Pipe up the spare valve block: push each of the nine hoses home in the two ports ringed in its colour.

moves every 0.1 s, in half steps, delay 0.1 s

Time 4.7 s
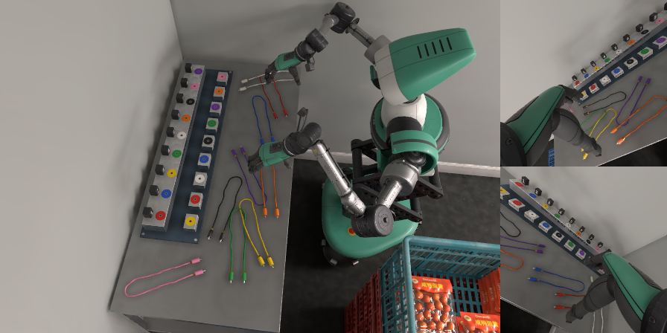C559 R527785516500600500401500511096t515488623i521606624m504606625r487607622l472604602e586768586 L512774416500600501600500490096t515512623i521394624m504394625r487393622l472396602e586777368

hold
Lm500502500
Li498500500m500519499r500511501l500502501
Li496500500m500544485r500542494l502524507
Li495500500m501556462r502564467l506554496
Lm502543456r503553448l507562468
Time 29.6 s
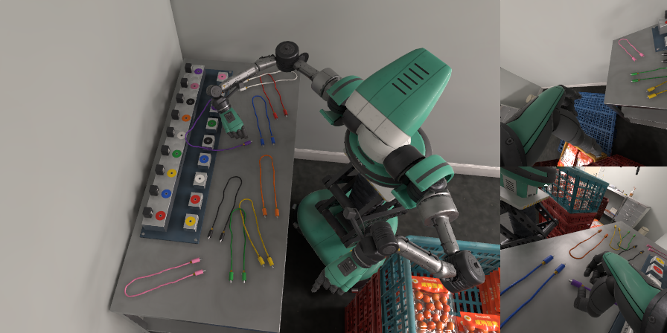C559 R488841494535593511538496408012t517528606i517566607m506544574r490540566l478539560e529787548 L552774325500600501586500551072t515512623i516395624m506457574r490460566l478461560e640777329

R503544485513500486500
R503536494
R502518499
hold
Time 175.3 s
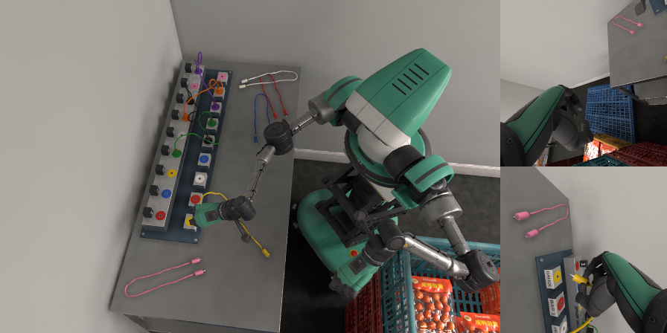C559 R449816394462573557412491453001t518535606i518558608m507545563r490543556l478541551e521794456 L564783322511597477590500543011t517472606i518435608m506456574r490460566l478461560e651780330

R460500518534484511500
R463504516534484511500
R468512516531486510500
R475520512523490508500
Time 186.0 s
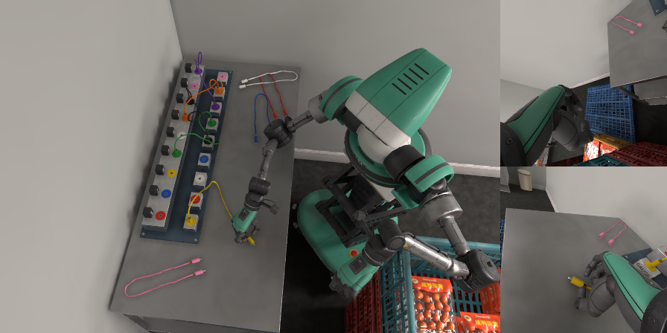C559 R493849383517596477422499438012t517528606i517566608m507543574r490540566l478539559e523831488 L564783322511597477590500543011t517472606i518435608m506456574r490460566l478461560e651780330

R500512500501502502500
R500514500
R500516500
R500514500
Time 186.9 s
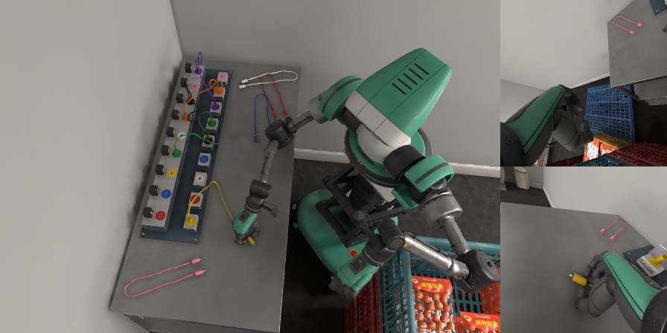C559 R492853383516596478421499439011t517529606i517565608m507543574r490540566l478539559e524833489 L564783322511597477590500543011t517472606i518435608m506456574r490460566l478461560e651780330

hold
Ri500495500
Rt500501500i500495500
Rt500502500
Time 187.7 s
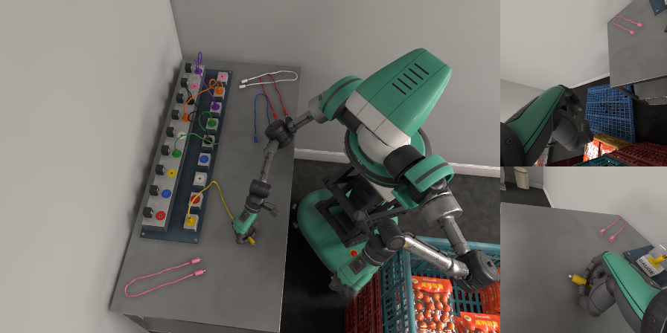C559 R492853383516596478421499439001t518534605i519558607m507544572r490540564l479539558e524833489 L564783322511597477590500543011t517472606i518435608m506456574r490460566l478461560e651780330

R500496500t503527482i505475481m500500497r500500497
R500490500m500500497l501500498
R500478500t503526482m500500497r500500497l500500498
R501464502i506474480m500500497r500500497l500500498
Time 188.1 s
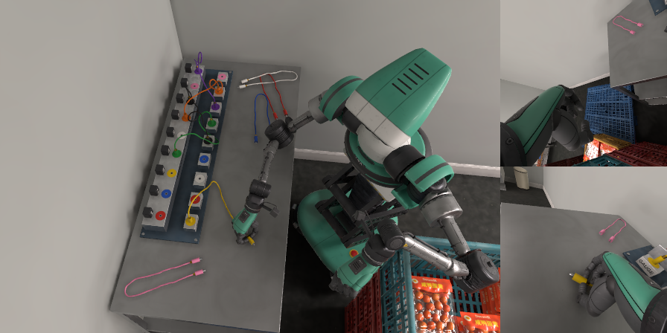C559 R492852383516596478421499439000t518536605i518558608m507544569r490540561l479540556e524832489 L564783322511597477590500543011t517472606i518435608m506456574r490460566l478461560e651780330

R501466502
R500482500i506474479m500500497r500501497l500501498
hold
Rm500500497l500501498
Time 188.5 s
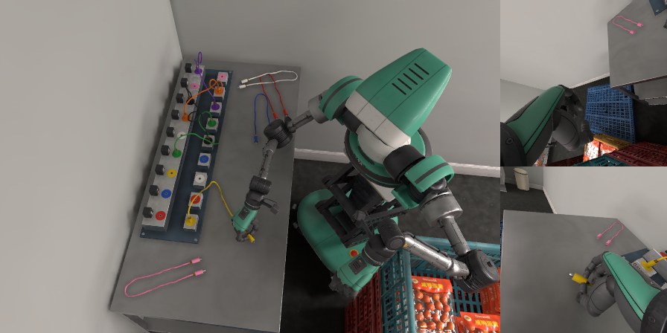C559 R492847383516596478421499439000t518536606i518559608m507544566r491541558l479540553e523831488 L564783322511597477590500543011t517472606i518435608m506456574r490460566l478461560e651780330

Rm500501498r499501498
hold
hold
R493472508
R485444518505500504500r500502499l500501499
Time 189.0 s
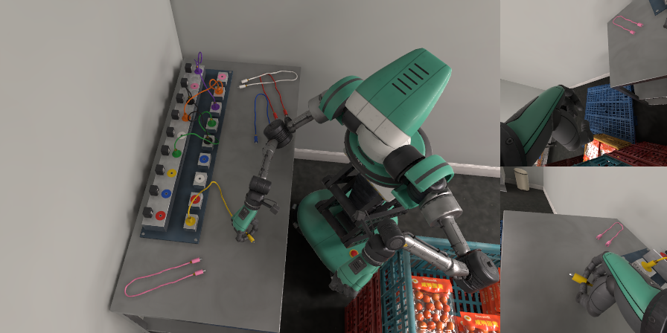C559 R491843384515596478421499439001t518536606i518559608m507545563r490542556l478541552e522830488 L564783322511597477590500543011t517472606i518435608m506456574r490460566l478461560e651780330

R475430530514498513500
R467434539523494521500
R454440546526494527500
R447448550528494526500
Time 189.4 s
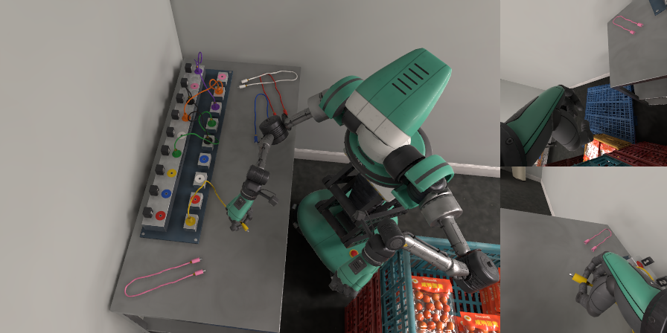C559 R484831392503600492423497437001t518536606i518559608m507545563r490543555l478542551e517821488 L564783322511597477590500543011t517472606i518435608m506456574r490460566l478461560e651780330

R441452555528494526500
R435454561528494526500e477452524
R430460564526494527500
R427464566526494527500
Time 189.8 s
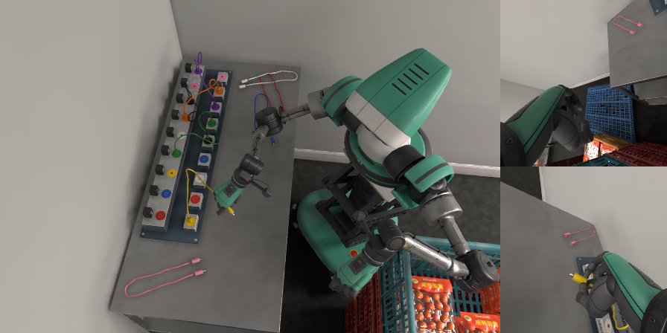C559 R470822406483598511426495433001t518536606i518559608m507545563r490543555l478542551e512811492 L564783322511597477590500543011t517472606i518435608m506456574r490460566l478461560e651780330

R427470566525494525500
R424474565525494525500
R422482566525494525500
R420486567525494525500
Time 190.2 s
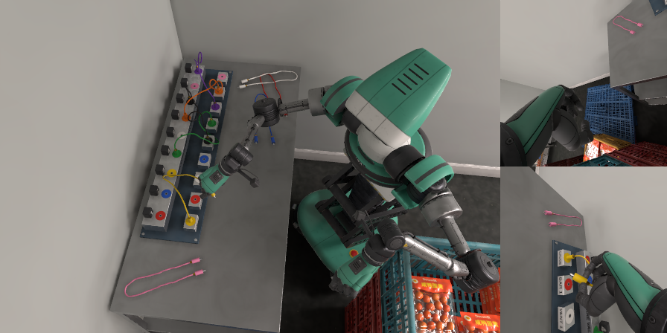C559 R453816420465589528430495428001t518536606i518559608m507545563r490543555l478542551e510806499 L564783322511597477590500543011t517472606i518435608m506456574r490460566l478461560e651780330

R419492565525494525500
R419496563525494525500
R419502563526494527500e500488532
R422510561527494528500e501492531
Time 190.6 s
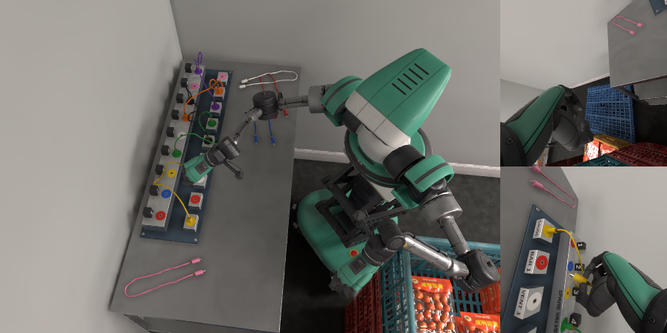C559 R435815435449575542434497425001t518536606i518559608m507545563r490543555l478542551e510804505 L564783322511597477590500543011t517472606i518435608m506456574r490460566l478461560e651780330

R428518556527494528500
R433528548526492527500
R441540542525492525500
R451546536522494522500
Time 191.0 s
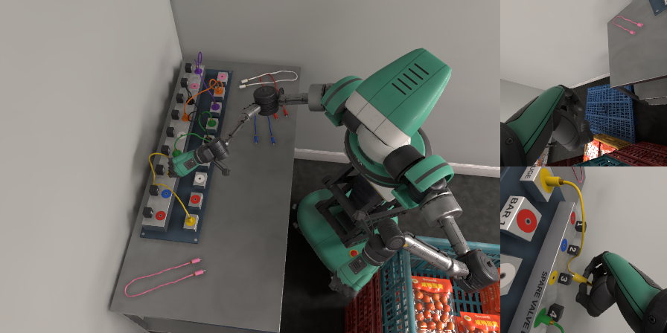C559 R419820446434554552438500421001t518536606i518559608m507545563r490543555l478542551e511805510 L564783322511597477590500543011t517472606i518435608m506456574r490460566l478461560e651780330

R469546522515496515500
R485538510
R497522502501500502500
hold
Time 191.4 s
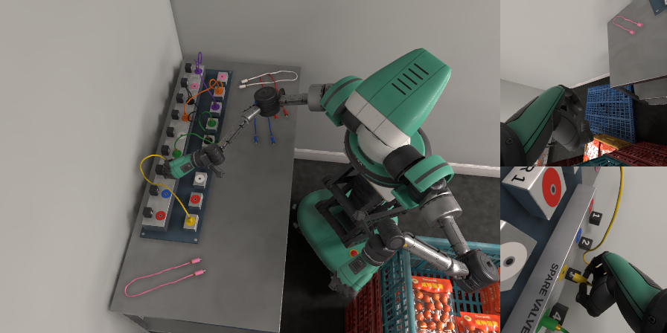C559 R415827449430545555439502421001t518536606i518559608m507545563r490543555l478542551e512808511 L564783322511597477590500543011t517472606i518435608m506456574r490460566l478461560e651780330

hold
R500500500
hold
hold
hold
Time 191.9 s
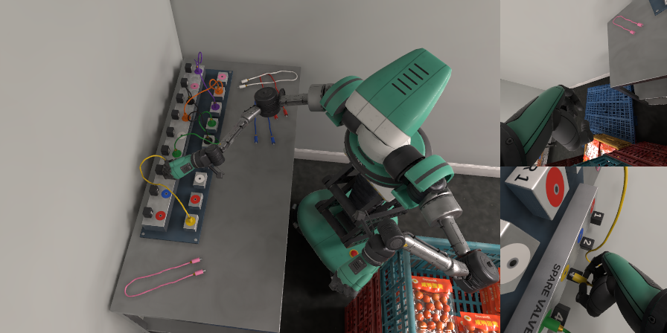C559 R415828449430546555439501421001t518536606i518559608m507545563r490543555l478542551e512808511 L564783322511597477590500543011t517472606i518435608m506456574r490460566l478461560e651780330

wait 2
R495504503502500499500
R489508504504500495500
R492510502
R497510502
R501510502
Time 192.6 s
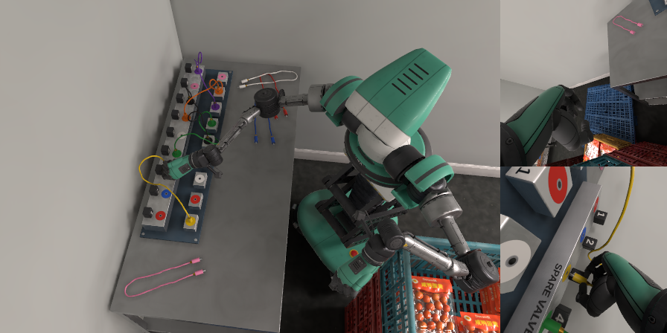C559 R413830450431546556439504421001t518536606i518559608m507545563r490543555l478542551e512808509 L564783322511597477590500543011t517472606i518435608m506456574r490460566l478461560e651780330

R501508502
R502508499
R502508499498500501500t503525482i506473478
R505510497497500502500
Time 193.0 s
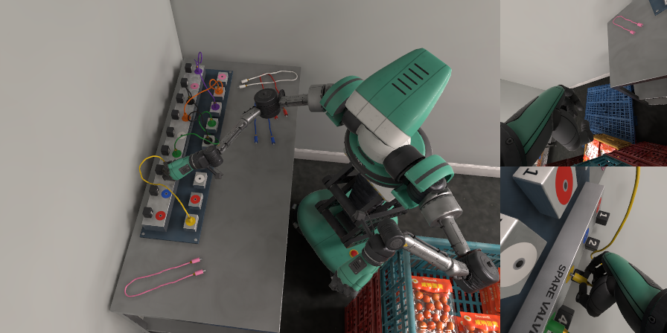C559 R413831450430546555439503421001t518536606i518559608m507545563r490543555l478542551e512809509 L564783322511597477590500543011t517472606i518435608m506456574r490460566l478461560e651780330

R507512496497500502500
R507514496497500502500
R507516496
R505516497500500500500
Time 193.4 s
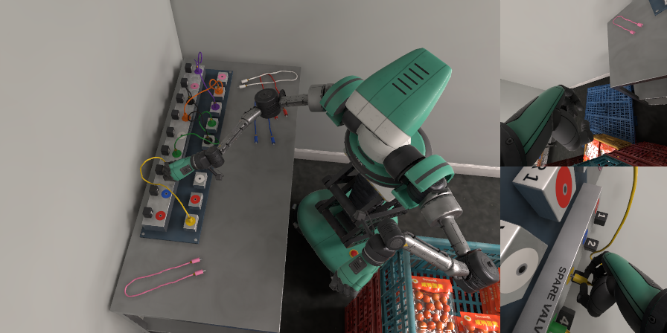C559 R414831449430546554439500421000t516536605i518559608m507545563r490543555l478542551e513810510 L564783322511597477590500543011t517472606i518435608m506456574r490460566l478461560e651780330

hold
hold
hold
hold
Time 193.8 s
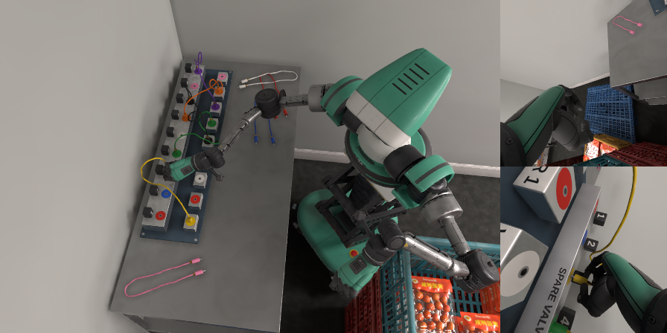C559 R414831449429545554439499421000t515536605i518559608m507545563r490543555l478542551e513810510 L564783322511597477590500543011t517472606i518435608m506456574r490460566l478461560e651780330

hold
hold
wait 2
R506522499493498504500
R509528500485498510500
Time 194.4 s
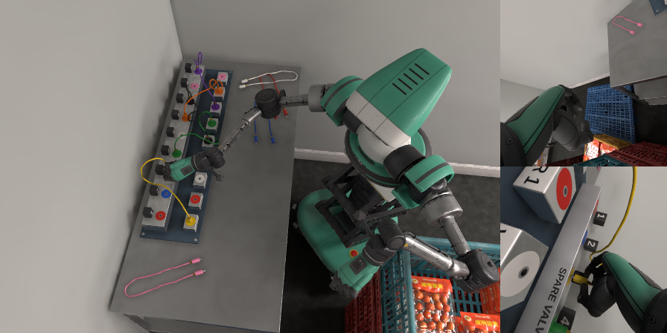C559 R414831449429545554439498421000t515536605i518559608m507545563r490543555l478542551e513810511 L564783322511597477590500543011t517472606i518435608m506456574r490460566l478461560e651780330

R507532501487500510500
R503532501490500506500t508524483i507473476
R501538502493500504500t508525481i507473478
R501542502495500503500
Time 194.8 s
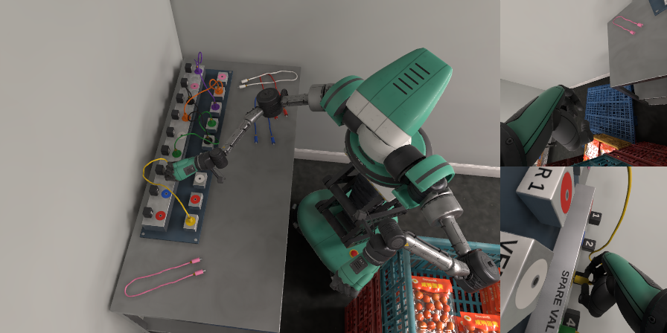C559 R415833449425545549440485422000t514537605i518559608m507545563r490543555l478542551e515813514 L565783322511597477590500543011t517472606i518435608m506456574r490460566l478461560e651780330

R500534500495500503500i507471478e504506507
hold
R499532503497500499500
hold
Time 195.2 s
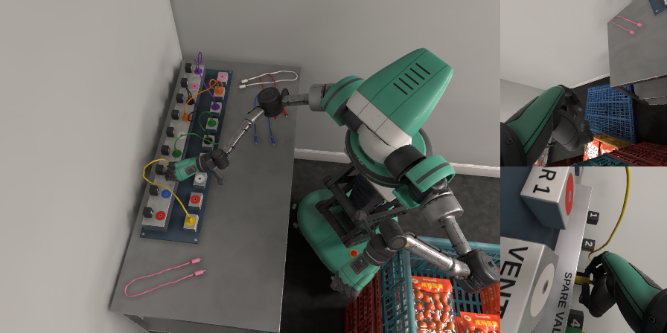C559 R415834449424544547440479422000t513538604i518560608m507545563r490543555l478542551e515813515 L565783322511597477590500543011t517472606i518435608m506456574r490460566l478461560e651780330

R500522500508498493500
R498510497519498485500
R498502497521500484500
R500498496517500486500
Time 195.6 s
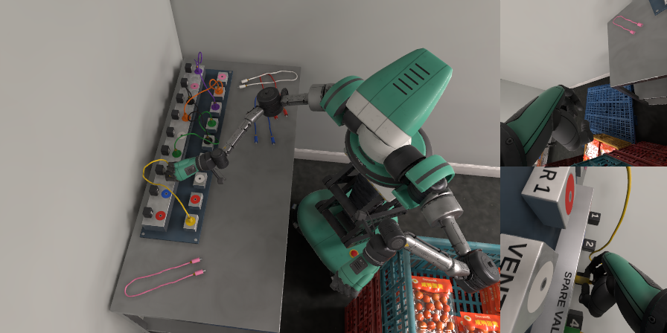C559 R415834449426545550440489421000t514537605i518560608m507545563r490543555l478542551e514811513 L565783322511597477590500543011t517472606i518435608m506456574r490460566l478461560e651780330

R501498497
hold
hold
Rt505524484i506473481r500499501l500499501
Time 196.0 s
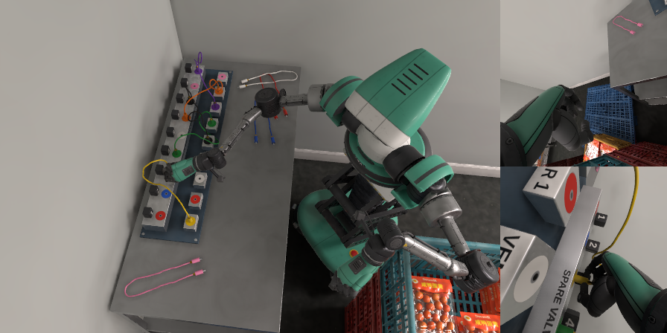C559 R415833449428546552439496421000t516537605i518560608m507545563r490543555l478542551e513810512 L564783322511597477590500543011t517472606i518435608m506456574r490460566l478461560e651780330

Rt503512492i503485490m500499504r500498504l501498503
Rt502498501i500500498m499501507r500498508l501498506
Rt502492501i499506499m499499510r500499506
Rt501491501i498507499l500499503
Rt501491501i498506500m500499504r500500502l500500502
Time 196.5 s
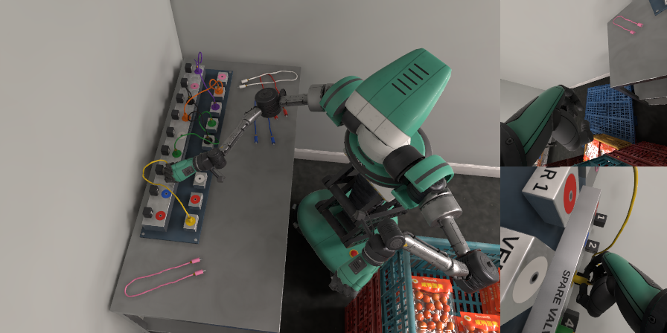C559 R415833449428546552439496421006t517532606i518563607m506544571r490541562l479540556e513810512 L564783322511597477590500543011t517472606i518435608m506456574r490460566l478461560e651780330

R500500500t500497500i499502500m500500502r500500502l500500502
Rr500500502
Rt500502499i500499500r500500502l500500502
Rt500501500
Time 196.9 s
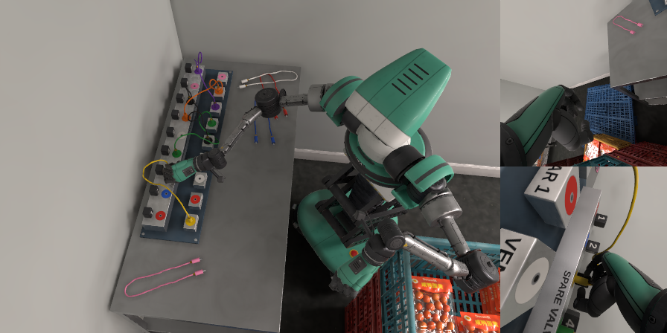C559 R415833449428546552439496421013t518527606i517566608m506543574r490541565l478540559e513810512 L564783322511597477590500543011t517472606i518435608m506456574r490460566l478461560e651780330

R515492498r500499501 L500488500499506498500
R542476493r500499501 L500464500503516496500
R569466496498500497500 L500442500504526495500
R587464509495500491500l501499500 L503426501503534494500
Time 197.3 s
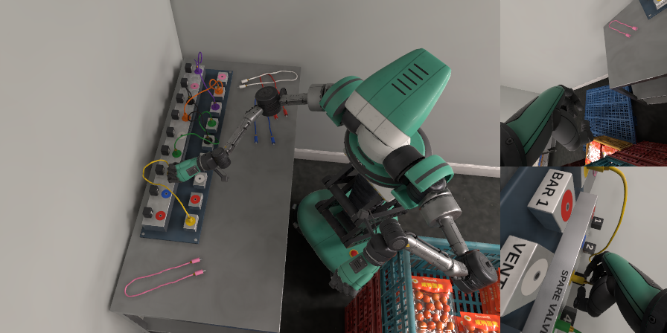C559 R425828448429547552440496420012t518528607i517566608m506543574r490540566l478540560e514810516 L564774321510597478595497530011t517472606i518435608m506456574r490460566l478461560e648778330

R596466520489498483500 L503422501503538496500
R599472525484496475500e519474567 L501426502500538500500
R597474526481494469500 L502440499497538504500
R596476529480494468500 L502458499498536508500
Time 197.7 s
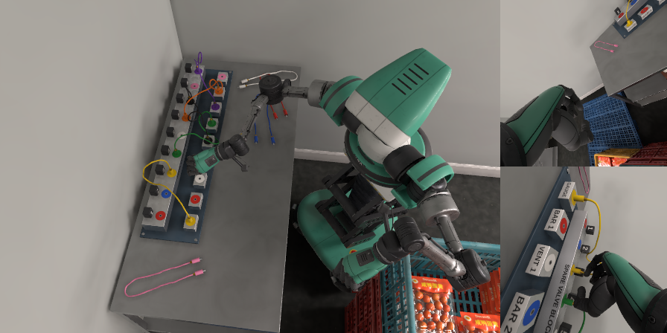C559 R446823453437565542442496418012t518528607i517566608m506543574r490540566l479539560e518805529 L564760321503597475600498502011t517472606i518435608m506456574r490460566l478461560e642774330

R597480526480494468500 L502476499498528508500
R596482525480494468500 L502490499
R597484522481494465500
R598486516481494465500
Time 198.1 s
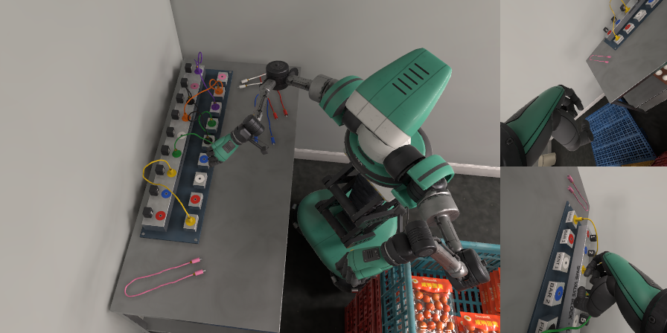C559 R467821457452583528446497416012t518528607i517566608m506543574r490540566l479539560e525799542 L564758321497597475600501492011t517472606i518435608m506456574r490460566l478461560e642774330

R597484506481494465500
R597486494481494465500
R594484480481494465500
R586482466481494465500
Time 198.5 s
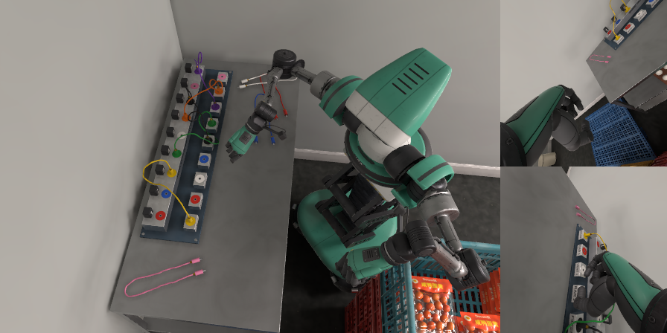C559 R488818454472595514449498414012t518528607i517566608m506543574r490540566l479539560e530793549 L564758321498597475600501493011t517472606i518435608m506456574r490460566l478461560e642774330

R576472451482494464500e478504478
R565464439482492464500 L500500500
R549450432482492464500
R534440433483492466500
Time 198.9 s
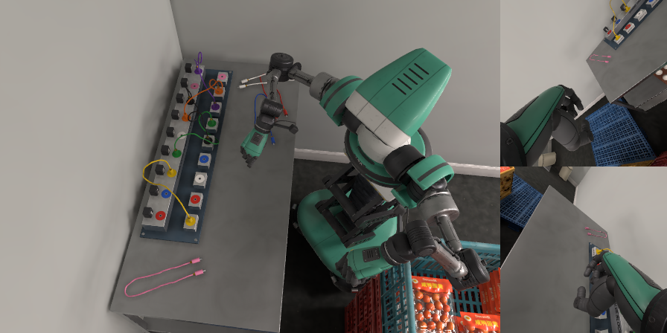C559 R501811442494600502453499412012t518528607i517566608m506543574r490540566l479539560e523796541 L564758321498597474600501493011t517472606i518435608m506456574r490460566l478461560e642774330

R521428436483494466500
R513420440483494466500
R507418446486494471500
R502418451488496479500
